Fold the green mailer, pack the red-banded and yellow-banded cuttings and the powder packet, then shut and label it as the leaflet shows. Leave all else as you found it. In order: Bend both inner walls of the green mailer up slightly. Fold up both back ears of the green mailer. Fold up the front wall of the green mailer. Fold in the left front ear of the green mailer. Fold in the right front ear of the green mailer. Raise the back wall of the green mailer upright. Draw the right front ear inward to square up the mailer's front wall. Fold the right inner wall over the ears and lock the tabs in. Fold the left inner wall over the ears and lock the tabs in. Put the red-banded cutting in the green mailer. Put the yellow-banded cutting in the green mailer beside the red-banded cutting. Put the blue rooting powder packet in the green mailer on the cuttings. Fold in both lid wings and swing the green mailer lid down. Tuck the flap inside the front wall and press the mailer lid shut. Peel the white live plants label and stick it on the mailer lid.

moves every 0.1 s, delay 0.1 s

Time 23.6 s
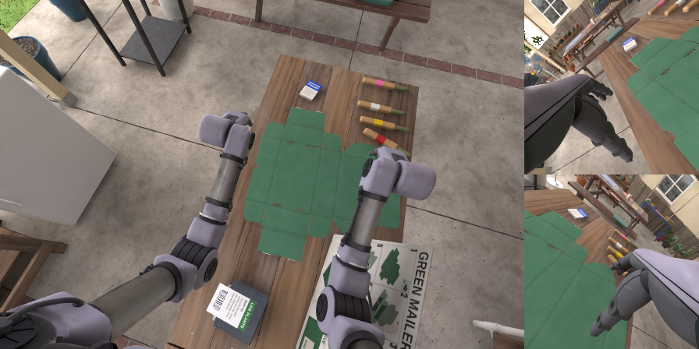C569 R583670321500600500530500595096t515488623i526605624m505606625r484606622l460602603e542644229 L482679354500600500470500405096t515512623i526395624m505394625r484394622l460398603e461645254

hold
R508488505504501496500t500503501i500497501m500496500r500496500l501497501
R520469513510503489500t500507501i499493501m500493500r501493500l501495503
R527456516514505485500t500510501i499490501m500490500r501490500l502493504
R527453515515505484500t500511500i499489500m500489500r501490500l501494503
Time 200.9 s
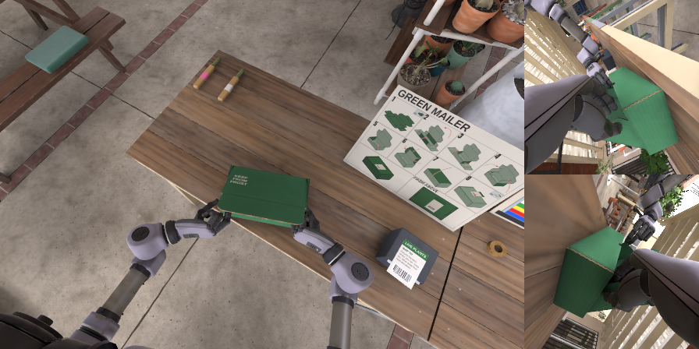C569 R530680293495517598400500495000t515538623i521552625m505552622r488543556l472540550e535651175 L467678293553518583416500554023t515472624i522434625m505434625r489460566l473462559e400639197

L479496492498511498500t500503500i500497500m500497500
L481494502490508495500t500507500i501493500m500493500
L485492511483505492500t500510500i501490500m500490500
L487491514480504490500t500511500i501489501m500489501
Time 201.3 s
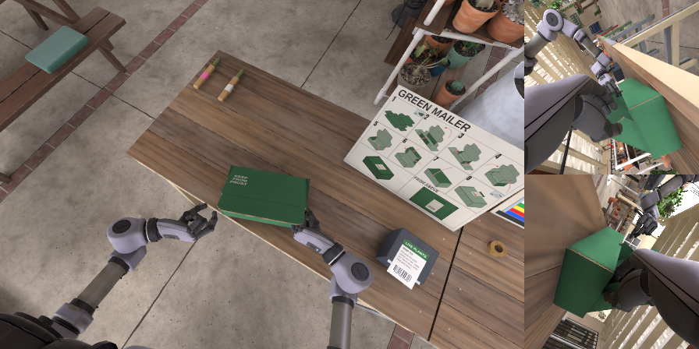C569 R530680293495517598400500495000t515538623i521552625m505552622r488543556l472540550e535651175 L459676290566520573425507566028t515475624i522432625m505432625r489460566l473462559e388634203

L487491514480503489500t500511500i501489501m500489501
L487491513480503490500t500512500i501489500m500489500
L487492514479504490500t500512500i501489500m500489500
L486492514479504490500t500512500i501489500m500489500
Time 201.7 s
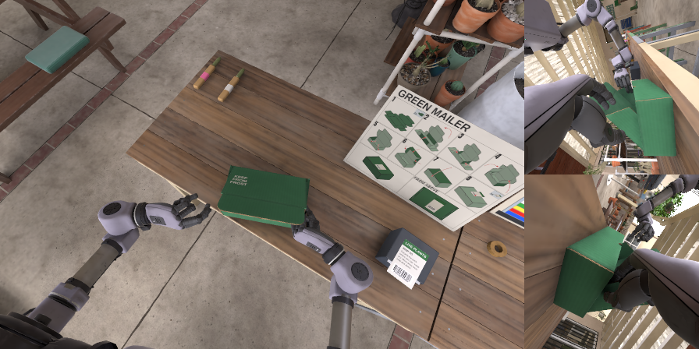C569 R530680293495517598400500495000t515538623i521552625m505552622r488543556l472540550e535651175 L453672296573530561432538563055t515488624i524418626m505418626r489460566l473462559e386635213

Rt502509498m500495497 L489492516479503492500t500511500i501489500m500489500
L497491519477502498500t500510500i501491500m500490500
L505489522475502502500t500506500
L508489524474502504500
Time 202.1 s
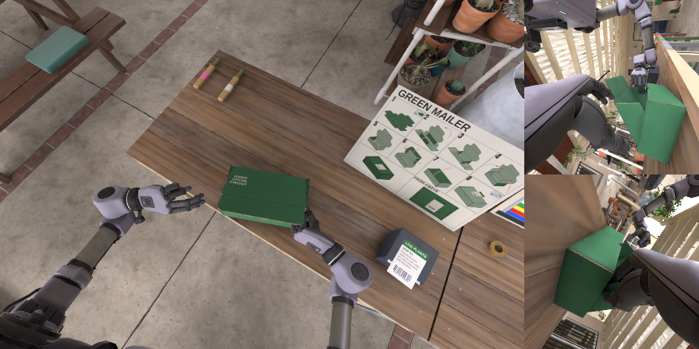C569 R530680293495517598400500495000t515538624i521552625m505552622r488543556l472540550e535651175 L449669302580540545440564548083t515502625i525404626m505404626r489460566l473462559e386636223

L508490524473502505500
L507490525473503505500
L507490525473503505500
L508490525473502505500
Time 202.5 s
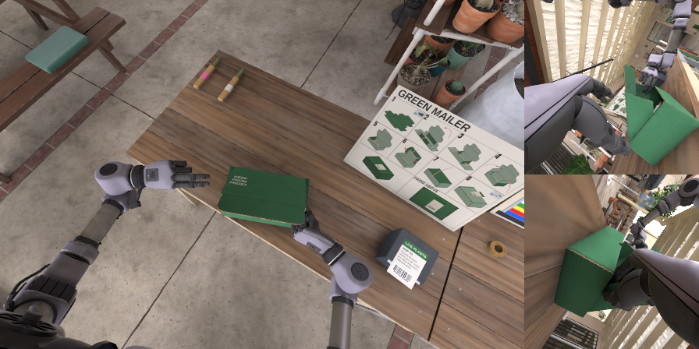C569 R530680293495517598400500495000t515538624i521552625m505552622r488543556l472540550e535651175 L452665312578559522437574523088t515505625i525402626m505401626r489460566l473462559e389638235

L513491521476503508500
L528494513484506516500
L542496506492510523500
L548497503496511525500
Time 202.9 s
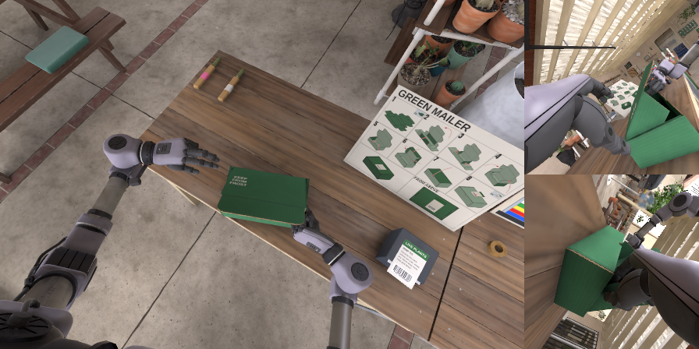C569 R530680293495517598400500495000t515538624i521552625m505552622r488543556l472540550e535651175 L459662320568573496427568503088t515505625i525402626m505401626r489460566l473462559e397639249

L549497503497511526500
L548498502496511526500
L547501502496510525500
L546508503495506521500
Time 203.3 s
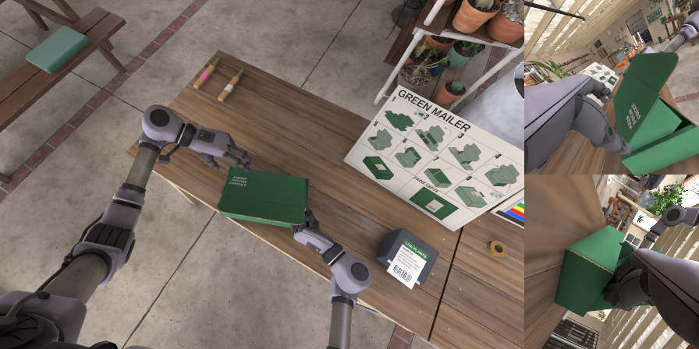C569 R530680293495517598400500495000t515538624i521552625m505552622r488543556l472540550e535651175 L479662320534592481408537513088t515505625i525402626m505401626r489460566l473462559e416641264

L544514502495502518500
L544517501495501517500
L538518499495501515500
L520520494497500508500
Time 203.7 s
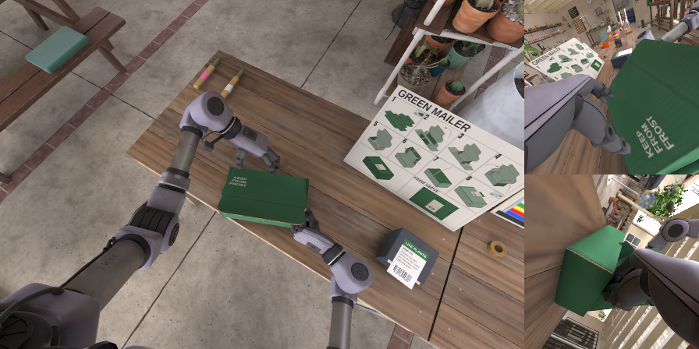C569 R530680293495517598400500495000t515538624i521552625m505552622r488543556l472540550e535651175 L497667321505596472402510517088t515505625i525402626m505401626r489460566l473462559e441639272

Rt502506498i500496498m500497498 L504519490
Rt500501500i500499500m500499500 L497512492500500500500
Rt500499500i500501500m500501500
hold
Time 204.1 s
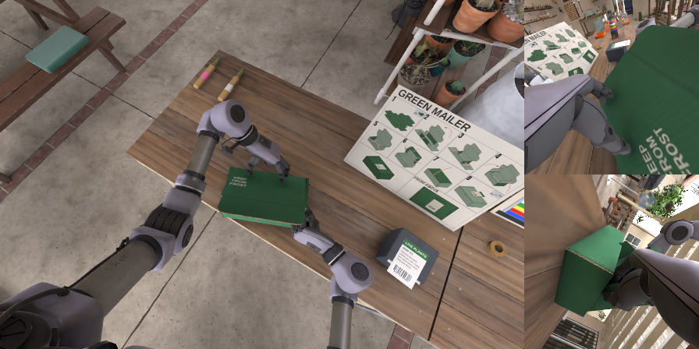C569 R530680293495517598400500495000t514538624i521552625m505553622r488543556l472540550e535651175 L502674318497595469402503517088t515505625i525402626m505401626r489460566l473462559e446639271

Rt500499500i500501500m500501500
Ri500501500m500501500
Rt500496500i500504500m500504500
Rt501492500i501510500m500509501r500499504l500499503
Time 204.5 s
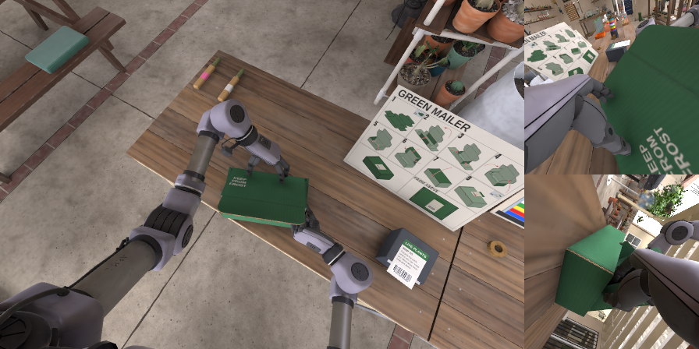C569 R530680293495517598400500495003t514536624i521554625m505554623r488543556l472540550e535651175 L502674318498595469402503517089t515505625i525402626m505401626r489460566l473462559e446639271

Rt501492500i501511500m500510502r500498506l501497505
Ri501509500r500497507l501498506
Rt500498500r500499505l500498505
Rm500502501r500499504l500500504
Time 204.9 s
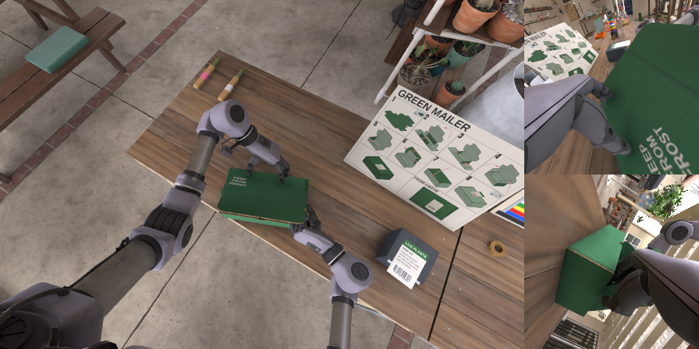C569 R530680293495517598400500495021t515528624i522564625m505564624r489541562l473538555e535651175 L502674318498595469402503517089t515505625i525401626m505401626r489460566l473462559e446639271

R500499497l500500503
R499498489500496500500
R498498482500493500500
R498498480500492500500 Li500501500
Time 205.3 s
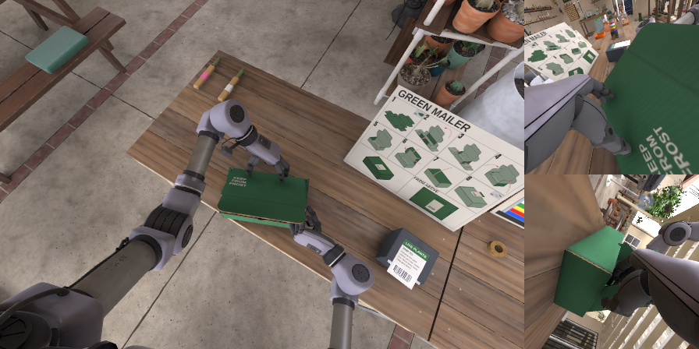C569 R530679291493517598400500492023t515528624i522566625m505566625r489540565l473538559e536651173 L502674318498595469402503517089t515505625i525401625m505401626r489460566l473462559e446640271

R500497479500491500500
R507496479500490500500
R514495481500489500500 L500502498502500500500i500502500
R517495483500489500500 L500506494507500500500
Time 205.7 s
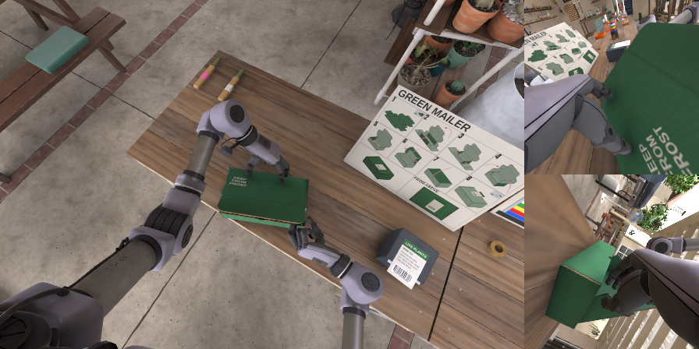C569 R530678282480518596402500479023t515528624i522566625m505566625r489540566l473538559e543650168 L502674318498595469402503517089t515505625i525401625m505401626r489460566l473462559e446639271

R517494483499489503500t500497500i500503500m500503500 L498511490512500499500
R516489484495489511500t500494500i501506500m500507500 L498515487515500499500
R515484488492490517500t500492500i501508500m500508500 L498514489514501500500
R515482491491491520500 L499509494508501501500
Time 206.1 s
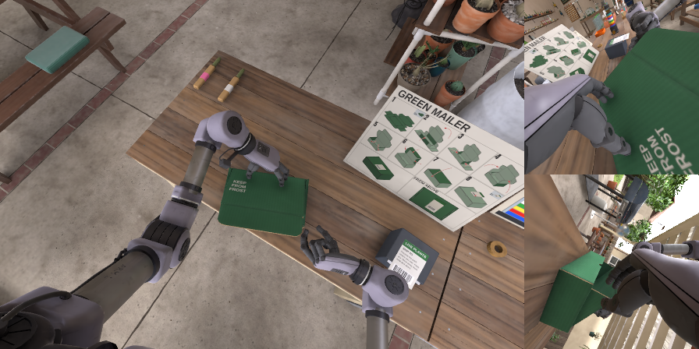C569 R537675274463518591407492463028t515525624i522568625m505568625r489540566l473538559e555649168 L502677316500599484401503517089t514505624i525401625m505401626r489460566l473462559e444644262

R513484492492492518500
R507491496495495510500
hold
Lt501499500i500502501
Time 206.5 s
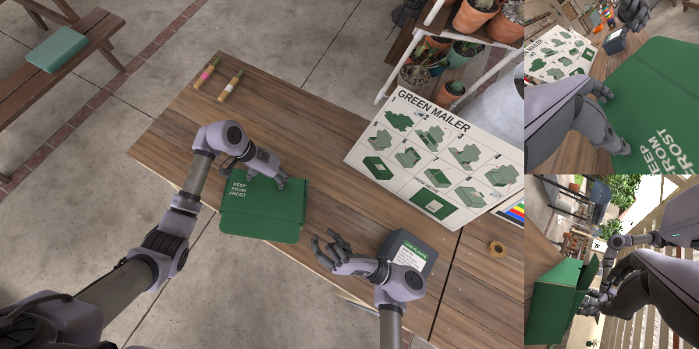C569 R541668271448518584417467456039t515520624i523574625m505574625r489540566l473538559e562649172 L502679315500600491402502518089t515505624i525402625m505401625r489460566l473462559e443646258

hold
hold
hold
R500500498
Lm500501499
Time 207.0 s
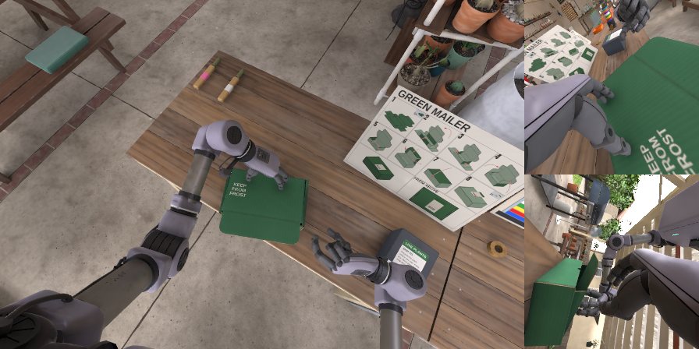C569 R541668271448518584417466456039t515520624i523574625m505574625r489540566l473538559e562649172 L502679315500600491402502518089t515505624i525402626m505401625r489460566l473462559e443646259

hold
hold
hold
R499495502488498503500 L506498503499499501500m500499501
R498490505476497506500 L513495508497497501500t501499500i500502500
